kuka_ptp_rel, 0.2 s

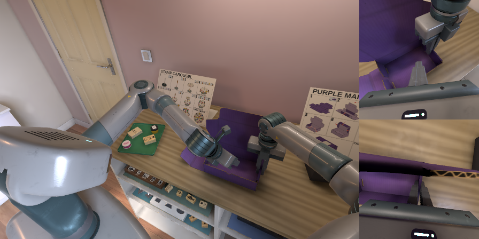R joints 91 32 -92 95 -90 88 -127, 637 -151 46, 0 0 -100, 17 -98 0, 8. L joints 96 17 -97 124 53 -79 100, 571 -65 107, 57 -26 -78, -28 -95 12, 0. Torso joints 659. Base. Camera 75 -257 755, 57 54 -62, 63 -77 -10

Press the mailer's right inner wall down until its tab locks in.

R: GRIP(4.3)
L: PTP_REL {A1 -1.25, A2 -4.36, A3 -1.02, A4 -3.68, A5 -4.73, A6 1.13, A7 -0.31}
L: GRIP(0.2)
